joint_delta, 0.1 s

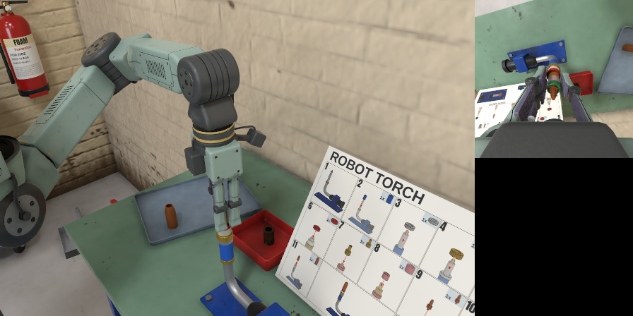R joints -11 112 69 119 60 96 -82, 438 -306 232, 0 0 -100, 52 85 0, 27. Torso joints 618. Base. Camera -3 -650 673, 71 49 -51, 53 -84 -7

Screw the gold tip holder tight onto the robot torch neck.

R497508503500496493229483 B500500500
